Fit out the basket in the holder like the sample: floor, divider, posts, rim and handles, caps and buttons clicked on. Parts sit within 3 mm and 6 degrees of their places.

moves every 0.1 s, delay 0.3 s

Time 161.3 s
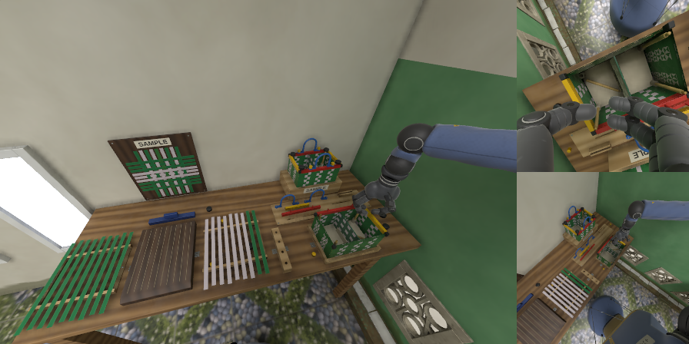C540 R615655363500600500405500531017t500479658i515518659m485518659e681542283

R498498499500519500500e500500500
R499499499501519500500
R499499499501519500500
R499499498500519500500
R499499498500519500500
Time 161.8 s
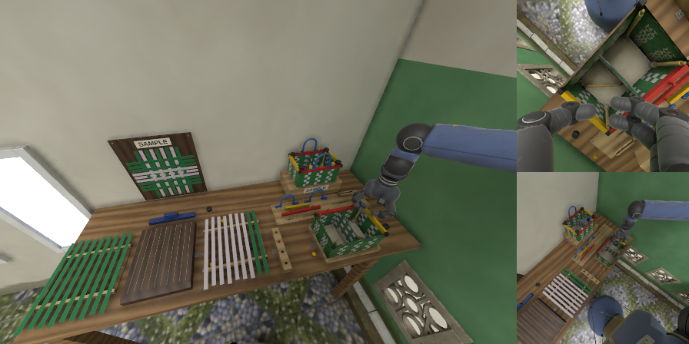C540 R615655363500600500422500563019t500478659i515520660m485520660e681543284

R499501499500519500500
R498502499500519500500e500501500
R498504500500519500500
R498505499500518500500
R499507499500518500500
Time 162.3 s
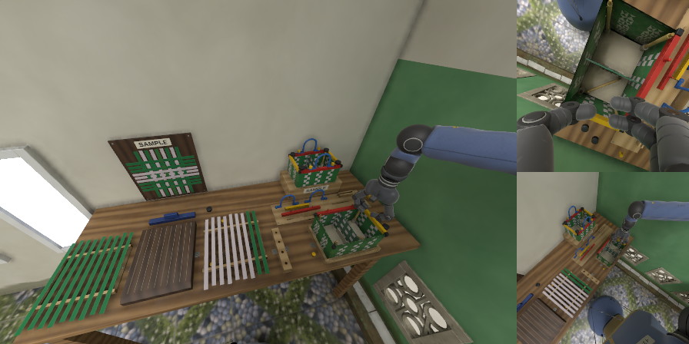C540 R615656363500600500449500586019t500478659i515520660m485520660e681544283

R499507499501518500500
R498508499501518500500
R498508499500518500500e500503501
R498508499500517500500
R498507499500517500500
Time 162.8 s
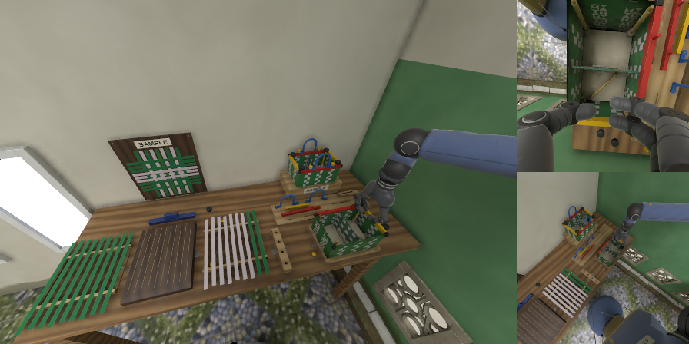C540 R615659363500600500480500598019t500478659i515520660m485520660e681545284

R499507499500517500500
R499506499500517500500
R498505499501516500500
R498502499501516500500
R499501499500515500500e499501501
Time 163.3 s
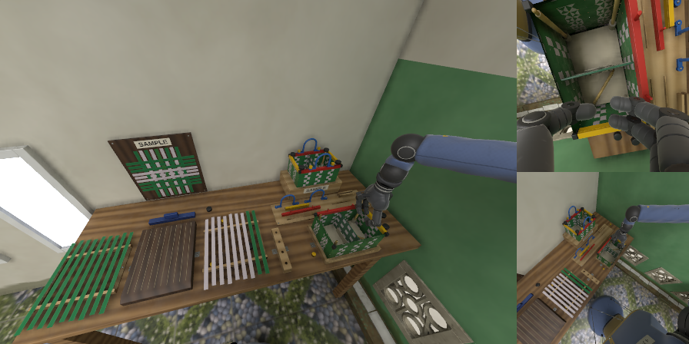C540 R615664363500600500512500599019t500478659i515520660m485520660e681547285

R499500499500510500500
hold
hold
hold
R499504499500499499500
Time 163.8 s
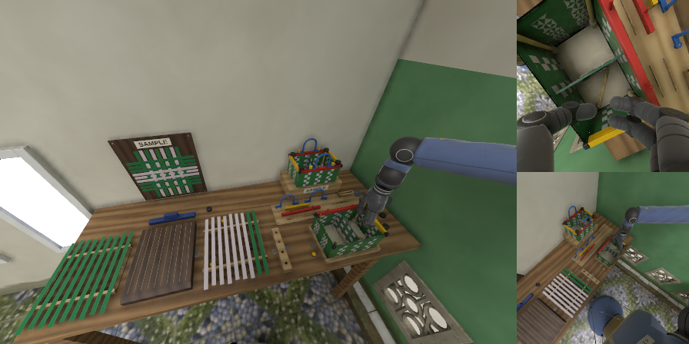C540 R614666363500600500538500593019t500478659i515520660m485520660e681548286

R498510498
R498517498500498500500
R498520498500497500500
R498522498
R498522497
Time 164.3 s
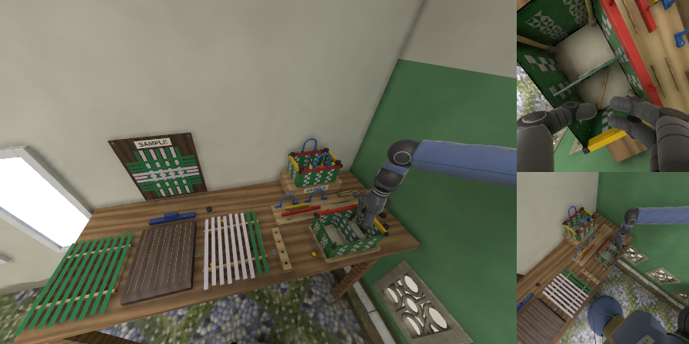C540 R614671363500600500537500593019t500478659i515520660m485520660e680550287

R498521497501499500500e500507501
R498519498
R499516500
R500516500
R500515500500500501500
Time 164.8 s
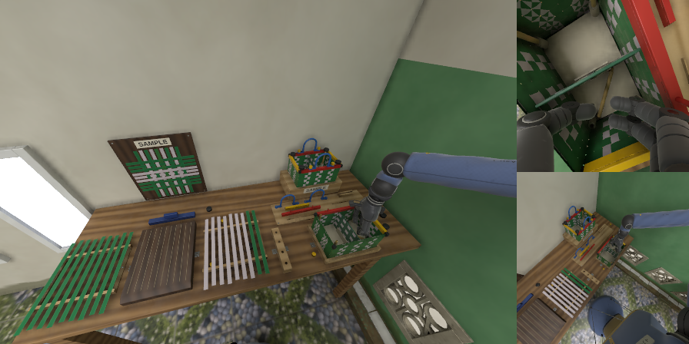C540 R614681362501600500534500594019t500479659i515520660m485520660e679553289

R499514499
R499512500501502501500
R499511501501503501500
R500509501501504501500
R500507502501504501500
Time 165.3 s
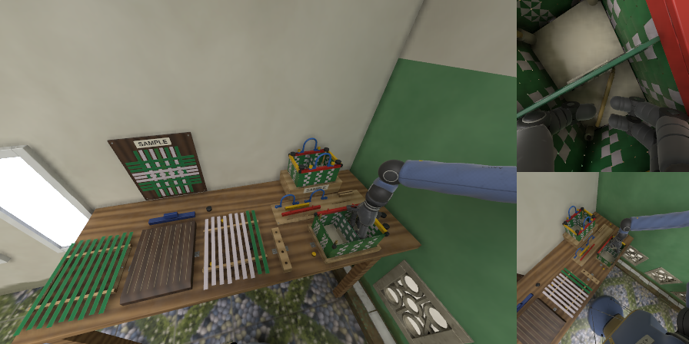C540 R614691362499600500535500594019t500479659i515520660m485520660e679557291

R499506501501504501500e499503501
R499505501e499500502
R499502500500502500500e499501502
hold
hold
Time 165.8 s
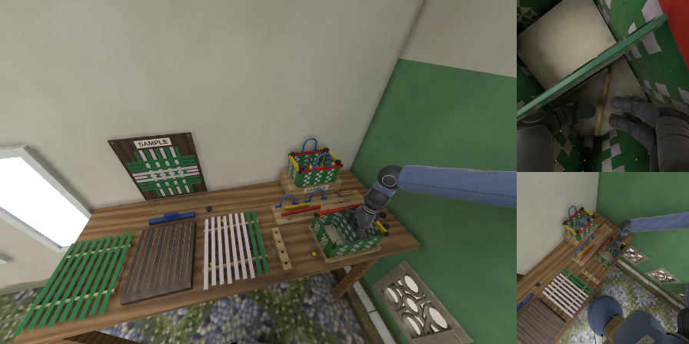C540 R614696363498600501541500591019t500479659i515520660m485520660e678559291

hold
hold
R499501499
R499503500
R499504500
R499503500501501500500
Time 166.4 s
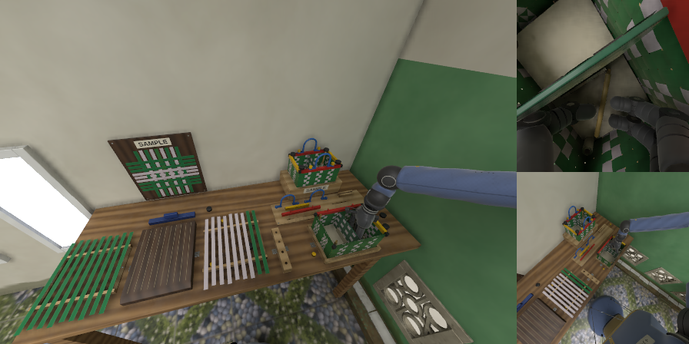C540 R614696364498600501542500591019t500479659i515520660m485520660e678559291

R499503499
R499503499
R499504499
R499504499
R499503499
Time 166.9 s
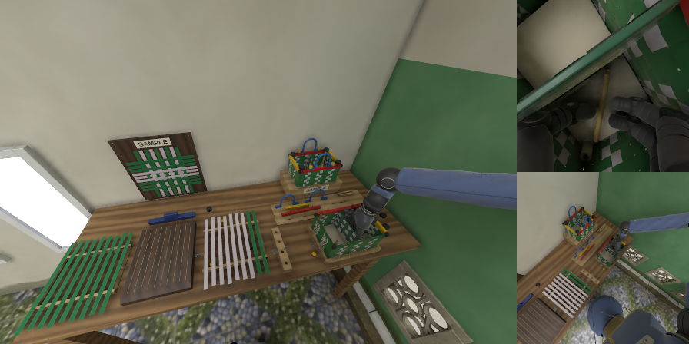C540 R614699364498600502543499590019t500479659i515520660m485520660e678560292

R499501499
R499500499
R499500499
R499500499
R499501500
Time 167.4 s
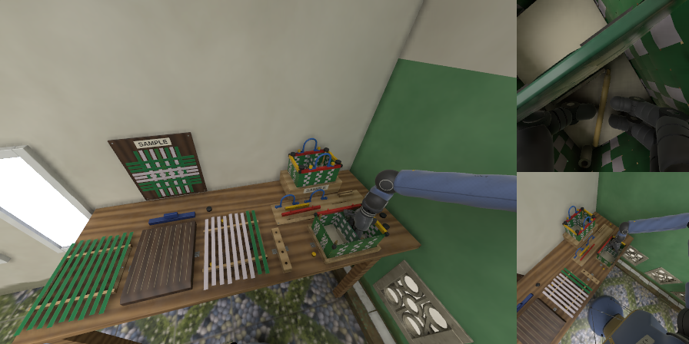C540 R614701364498600502543500590019t500479659i515520660m485520660e678561292

hold
R499498499
hold
hold
hold
hold
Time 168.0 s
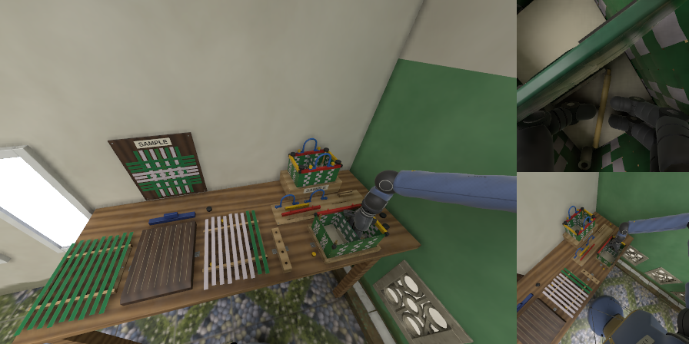C540 R614701364498600502543500590019t500479659i515520660m485520660e678562292

hold
Rt500504500i500496500m500496500
Rt500505500i500495500m500495500
R499499499t500505500
R499500499t500504500i500495500m500495500
Rt500503500i500495500m500495500
Rt500503500i500495500
Rt500498500i500501500m500496500
Ri500501500m500495501
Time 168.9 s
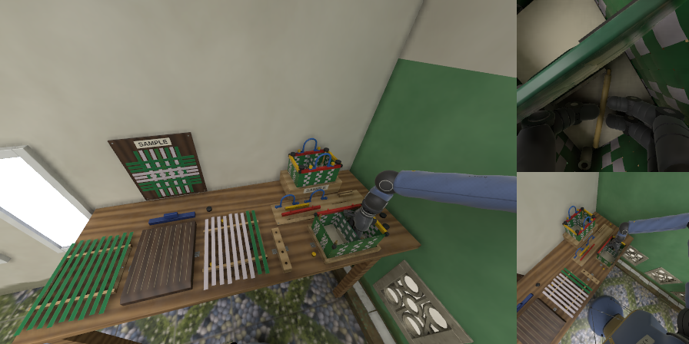C540 R614701364498600502543499590009t500484659i515515660m485515660e678562292

hold
Rt500502499i500497499m500501500
Rt500505498i500496498m500501499
R499499499
hold
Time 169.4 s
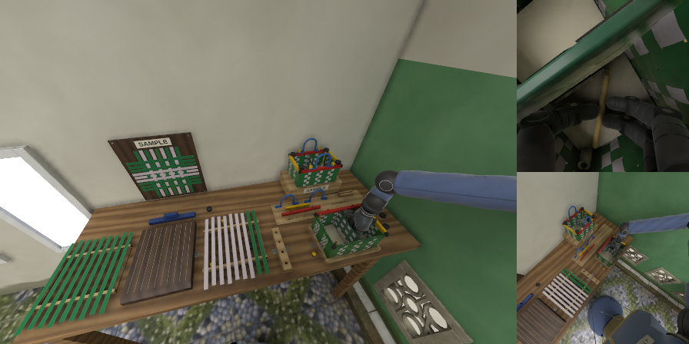C540 R614701364498600502543499590006t500483659i515514660m485509660e678562292

Rt500503499i500498499
R499500499t500502500i500498500m500498500
hold
hold
R499499499
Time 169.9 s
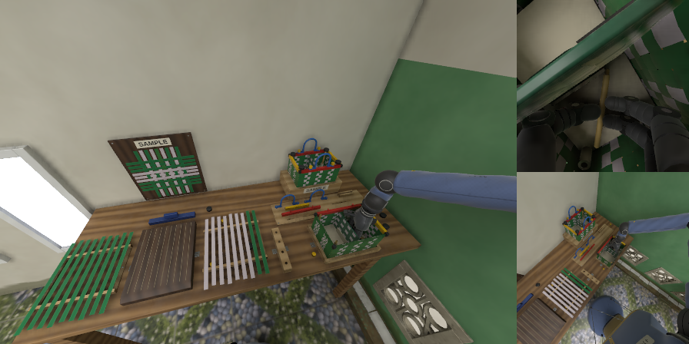C540 R614701364498600502543499590003t500486658i515512659m485511659e678562292

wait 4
R499496499500502500500m500498498
R498494498500503500500
R498491499500504500500t500503499i500497499m500497499
R498489500500503500500m500497499
R498488500i500497499
R498489500t500504498i500496499m500496498
